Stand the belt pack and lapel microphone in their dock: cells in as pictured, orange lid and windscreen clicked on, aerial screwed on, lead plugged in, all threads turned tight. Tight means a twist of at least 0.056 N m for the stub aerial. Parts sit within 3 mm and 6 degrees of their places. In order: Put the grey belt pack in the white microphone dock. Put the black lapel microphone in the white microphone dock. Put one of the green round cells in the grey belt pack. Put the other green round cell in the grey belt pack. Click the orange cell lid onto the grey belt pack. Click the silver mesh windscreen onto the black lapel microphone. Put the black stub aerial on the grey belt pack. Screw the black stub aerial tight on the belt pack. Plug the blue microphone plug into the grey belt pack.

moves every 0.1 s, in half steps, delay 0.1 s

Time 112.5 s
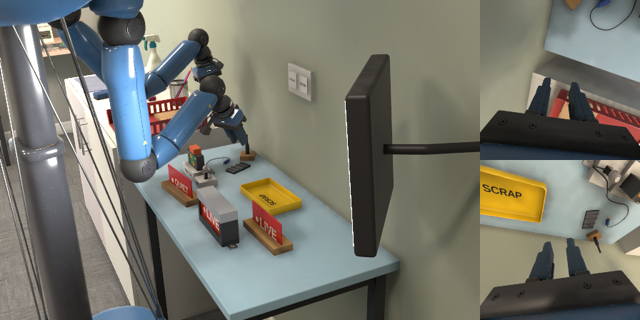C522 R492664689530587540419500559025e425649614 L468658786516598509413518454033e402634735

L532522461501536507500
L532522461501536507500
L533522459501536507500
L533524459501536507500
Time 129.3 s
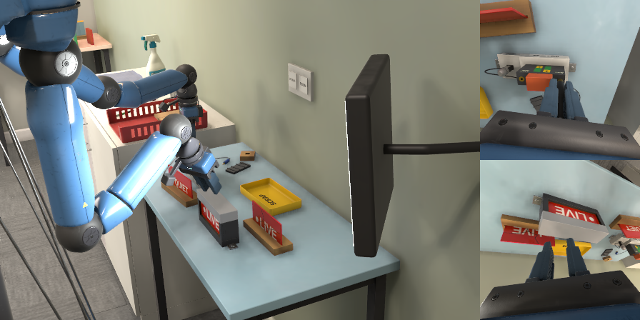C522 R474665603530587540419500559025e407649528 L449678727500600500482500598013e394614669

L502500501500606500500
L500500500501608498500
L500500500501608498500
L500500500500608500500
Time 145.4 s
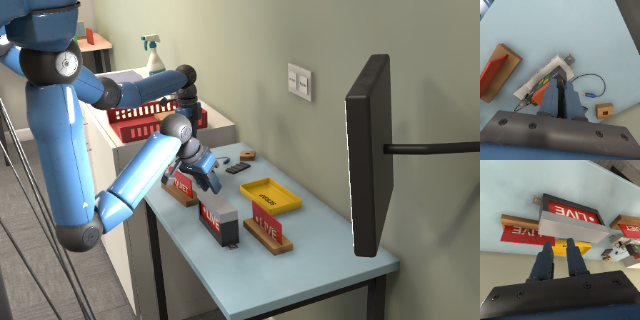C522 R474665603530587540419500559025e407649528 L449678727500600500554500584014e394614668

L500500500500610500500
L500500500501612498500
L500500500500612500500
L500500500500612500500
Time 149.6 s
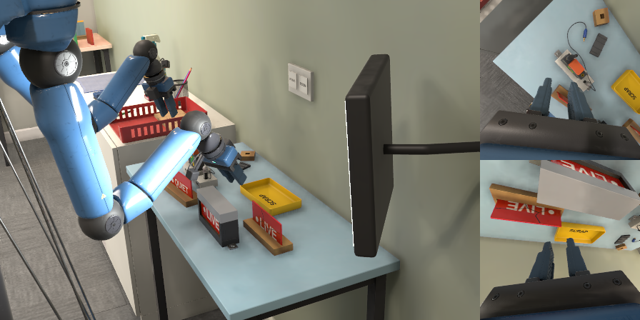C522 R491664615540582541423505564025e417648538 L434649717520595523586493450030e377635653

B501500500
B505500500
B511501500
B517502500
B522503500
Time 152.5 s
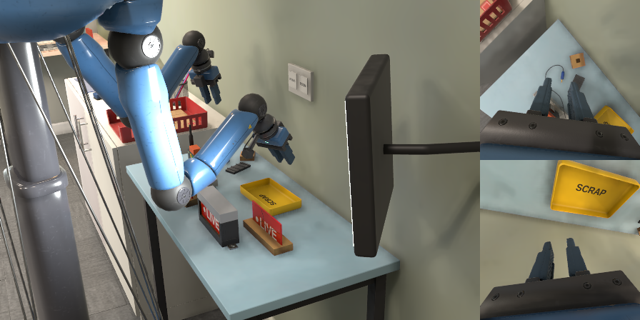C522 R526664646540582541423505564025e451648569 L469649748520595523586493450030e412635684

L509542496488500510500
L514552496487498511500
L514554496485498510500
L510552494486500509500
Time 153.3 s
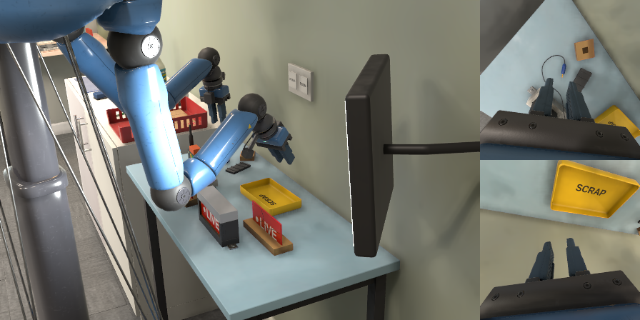C522 R525664646540582541423505564025e451648569 L473669746508600506587496451025e416632686

L509554496491500509500
L509556496491500509500
L509556496489500508500
L509556496489500508500
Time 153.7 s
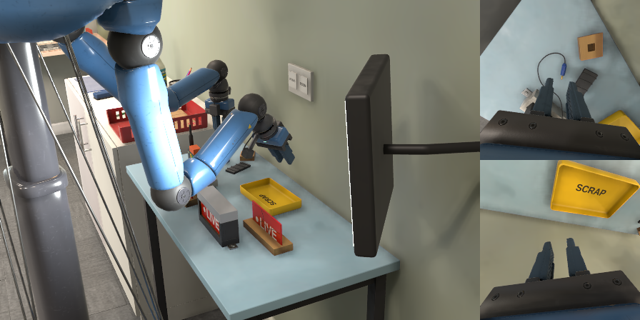C522 R526664646540582541423505564025e451648569 L476683745500600496588498452025e421627690

L509556496492500507500
L509554496492498507500
L506548497493498505500
L504528497496500503500
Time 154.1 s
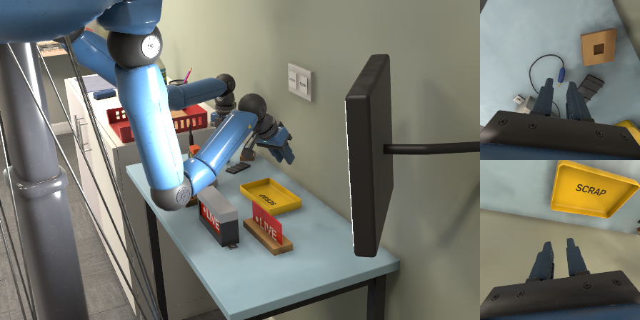C522 R526664646540582541423505564025e451648569 L477694744495599490588500453025e425622694

hold
L500498500500500500500
hold
hold
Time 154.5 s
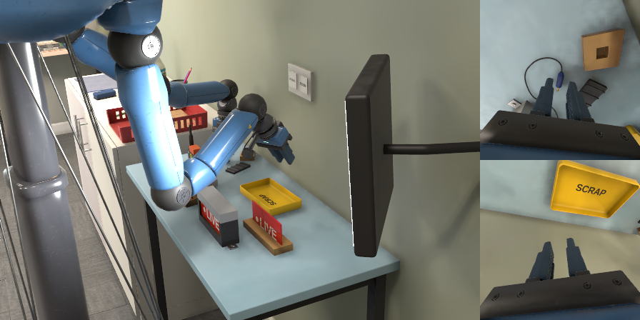C522 R526664646540582541423505564025e451648569 L478698744493599488588500453025e428619696

L498516499
L498532499
L500532500
L500522500
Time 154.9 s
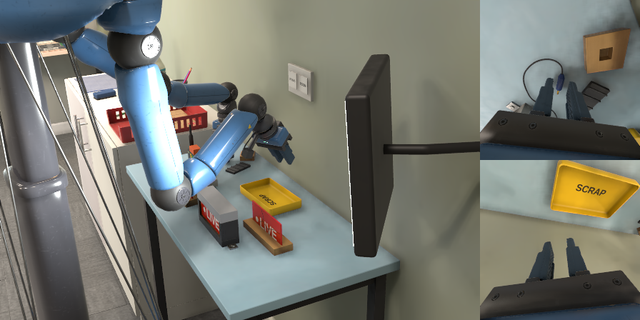C522 R526664646540582541423505564025e451648569 L478701744493599488588500453025e429617697

L500512500
hold
L500498500
L498498499500500500475
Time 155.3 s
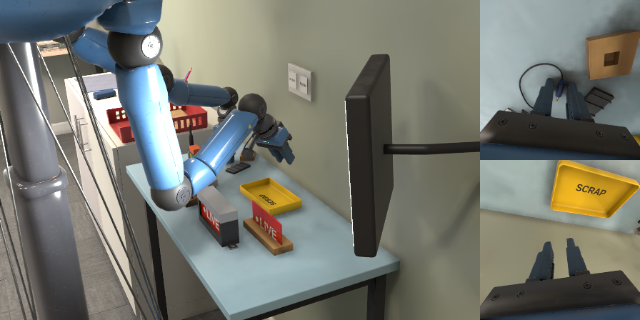C522 R526664646540582541423505564025e451648569 L478704744493599488588500453025e430614699

hold
hold
hold
hold
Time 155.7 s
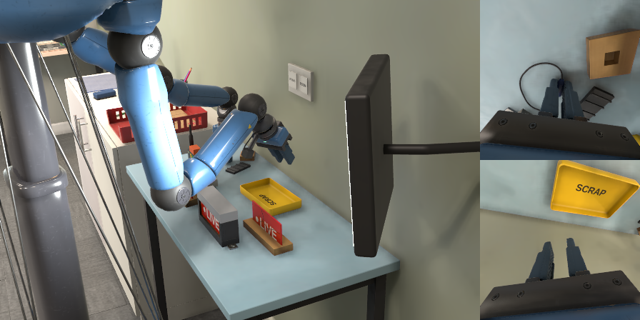C522 R526664646540582541423505564025e451648569 L478704744493599488588500453011e430615698

hold
L500498500
L500484500
L500470500
L498466499
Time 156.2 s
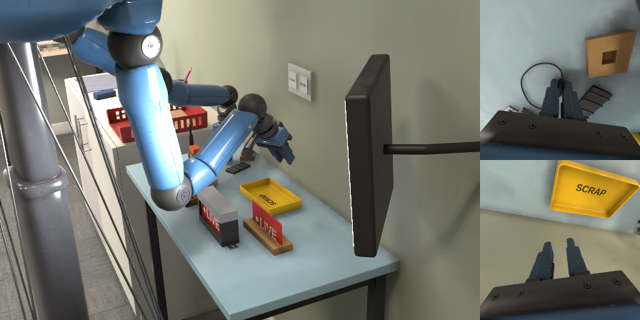C522 R526664646540582541423505564025e451648569 L478702744494599488588500453011e429616698

L498468499
L498480499
hold
hold
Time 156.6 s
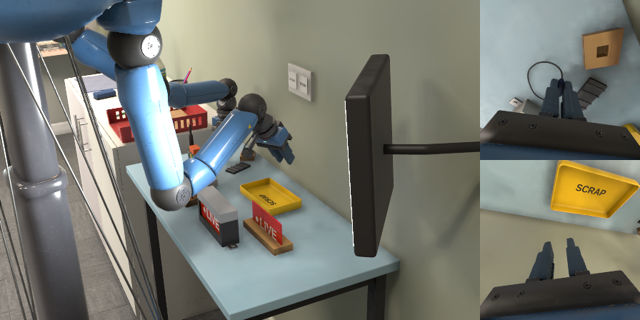C522 R526664646540582541423505564025e451648569 L478697744493599488588500453011e427619695

hold
hold
L504492480512494504500
L507482461522488510500
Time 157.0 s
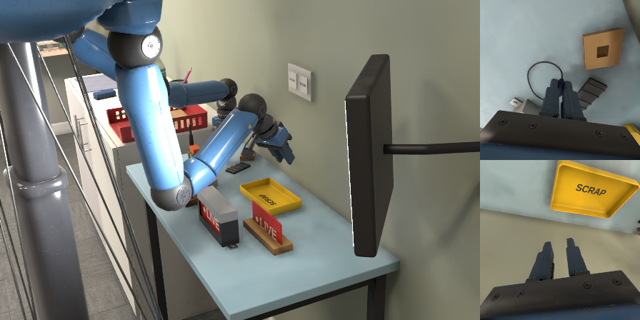C522 R526664646540582541423505564025e451648569 L478696743493599491589502455011e426622693

L506478451527484512500
L506476451530484512500
L506478451531484510500
L506478455529484509500
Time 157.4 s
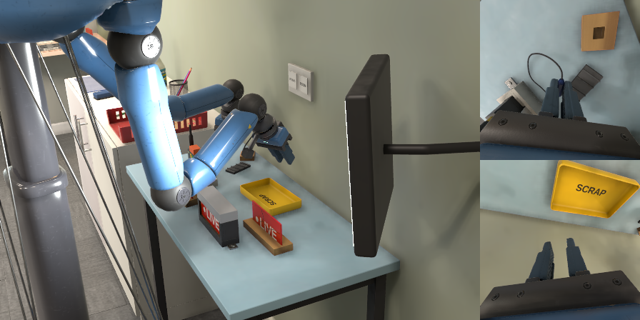C522 R526664645540582541423505564025e451648569 L479692733485598509593517466011e424630682

L502478458529484509500
L501478460532484508500
L500480462533484506500
L496480464531486505500
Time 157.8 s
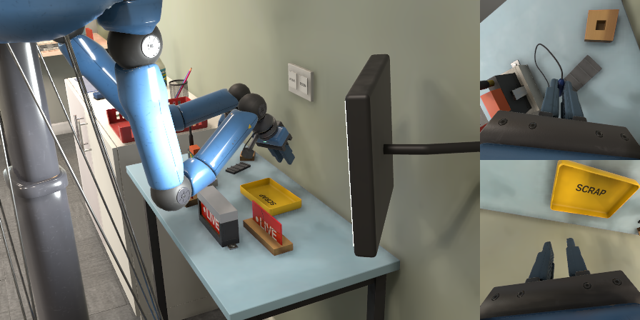C522 R526664646540582541423505564025e451648569 L480687724477593530594528483011e423635671

L493480467531486505500
L492480468532486504500
L490480472533486502500
L487480477533488502500
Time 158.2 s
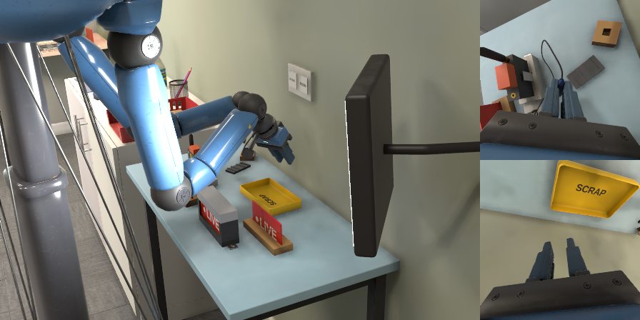C522 R526664646540582541423505564025e451648569 L478683717471582548594533501011e421638663

L484482480533488502500
L481482481534488500500
L479482484534490500500
L477484488534490500500
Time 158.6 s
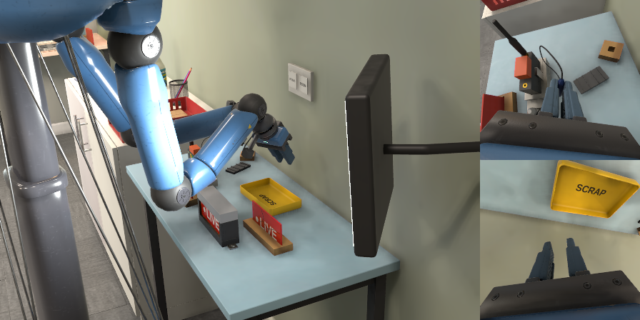C522 R526664646540582541423505564025e451648569 L475678712465568565593531518011e418640657

L473484490535492498500
L470486493533492497500
L469486495534492495500
L467486498536494496500
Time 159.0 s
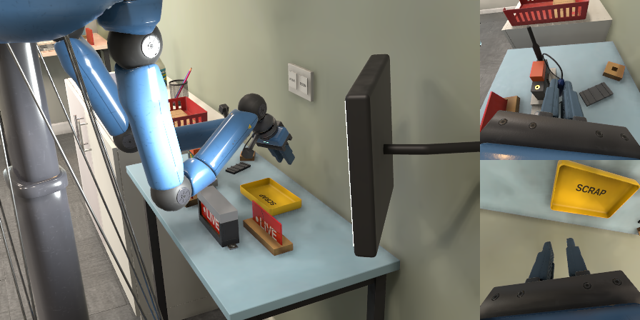C522 R526664646540582541423505564025e451648569 L469675711462550578592523531011e413643653

L467486498536496496500
L466486500534496495500
L463488501534496495500
L465490502534498495500
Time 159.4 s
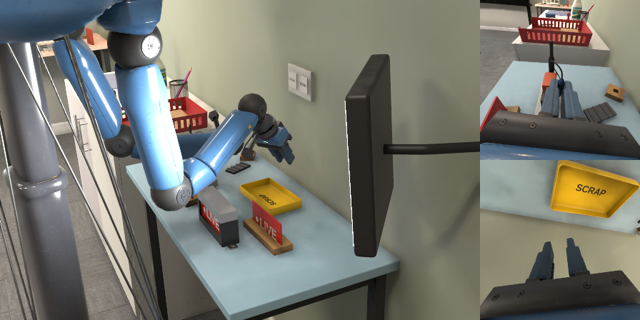C522 R526664646540582541423505564025e451648569 L462672710460529587592510538011e407645650

L472504501527498496500
L482518500515498497500
L491516500507500499500
hold
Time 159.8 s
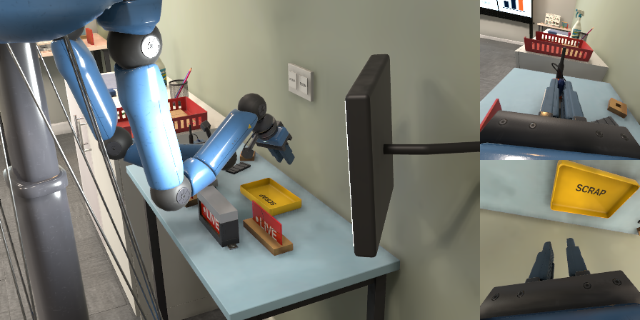C522 R525664646540582541423505564025e451648569 L456674710460515590591501541011e403646650

hold
hold
L498504499501500498500
L498508499503500499500
L500508500
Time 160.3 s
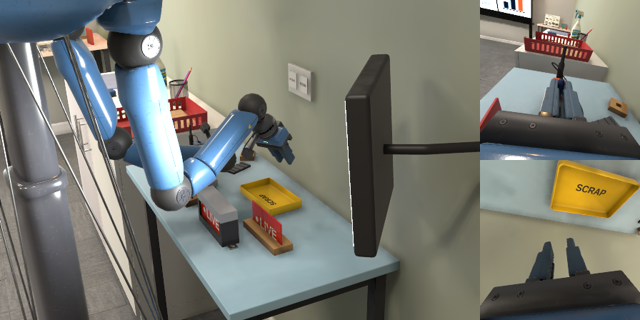C522 R526664646540582541423505564025e451648569 L456674710460514591592500540011e402646650

L501508498
L501508498
L500508500
hold
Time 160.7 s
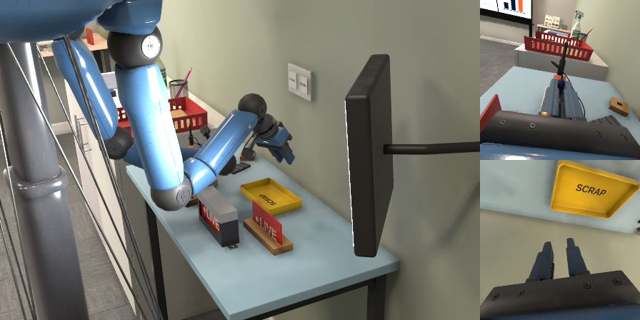C522 R526664646540582541423505564025e451648569 L456676710460513591592500540011e403646650

hold
hold
L498512499
L498520499
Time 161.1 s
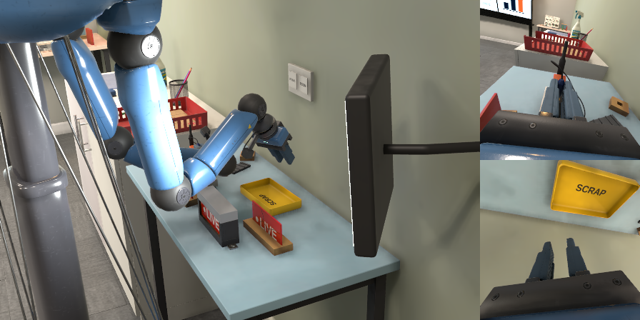C522 R526664646540582541423505564025e451648569 L456677710460513591592500540011e403646650

L500522500
L500524500
L499530502
L499528502
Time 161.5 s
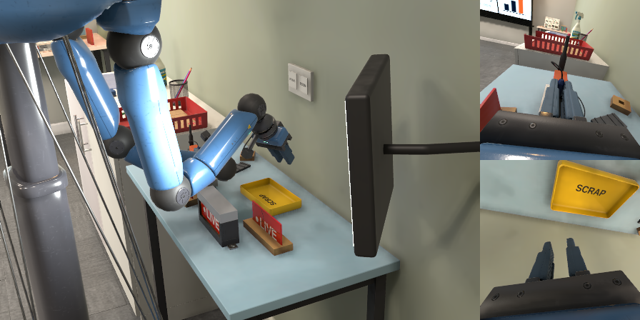C522 R525664645540582541423505564025e451648569 L456679710460511591591499540011e405646650

L499530502
L498528504
L498520504
L498512504
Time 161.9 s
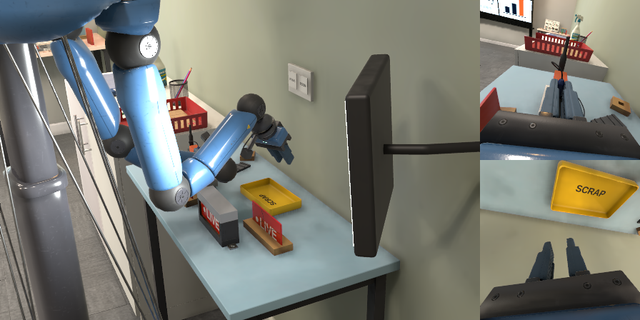C522 R525664645540582541423505564025e451648569 L456679710460509591591499540011e406645650

L499502502
L499494502
L500492500
L498492499
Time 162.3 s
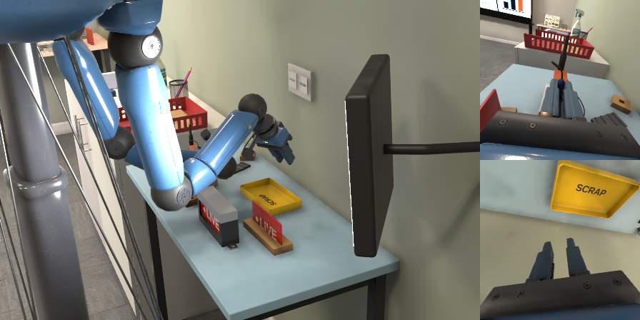C522 R526664646540582541423505564025e451648569 L456679710460513591592500540011e404646650

hold
hold
hold
L503504499
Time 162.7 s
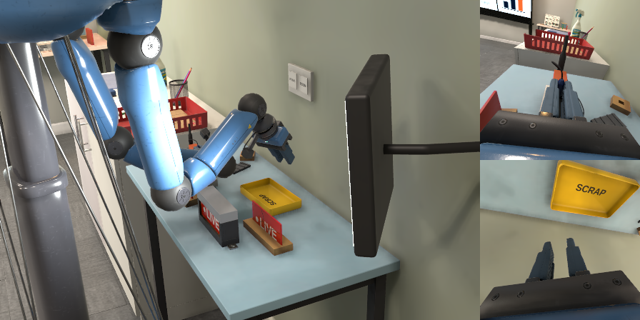C522 R526664646540582541423505564025e451648569 L456678710460513591592500540011e404646650

L503508499500500500510
L501506498500500500509
hold
hold
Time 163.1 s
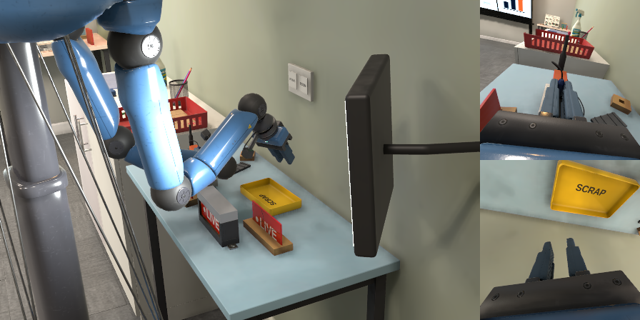C522 R526664646540582541423505564025e451648569 L456679710460513591592500540015e404646650

L501498498
L508486484
L515470467
L512450468
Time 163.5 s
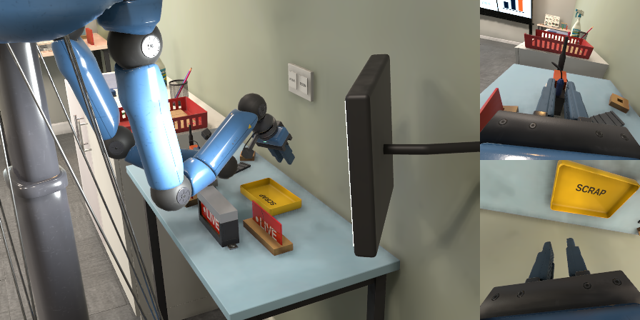C522 R526664646540582541423505564025e451648569 L458678708460513591592500540020e405646649

L509438480
L503436490
L499444497
L498468499
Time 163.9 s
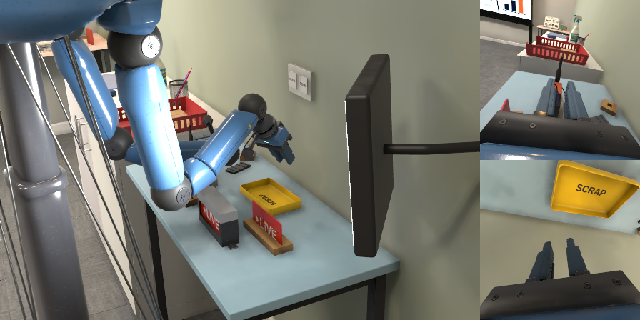C522 R526664646540582541423505564025e451648569 L459663704460514591592500540020e403646648

L500490500
L500498500
hold
hold
